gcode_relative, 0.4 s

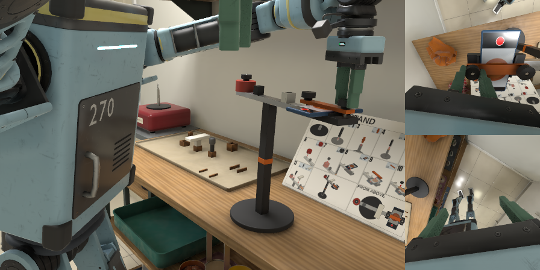R 373 -216 495, 0 0 -100, 0 -100 0, 110. L 554 70 377, -1 0 -100, -43 90 0, 28. Base. Camera 432 -654 498, -22 94 -27, 97 23 0

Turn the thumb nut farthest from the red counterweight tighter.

T2 G91 G1 X0.0 Y-0.4 Z-0.1 A0.1 B-0.3 C-18.1 S0.0
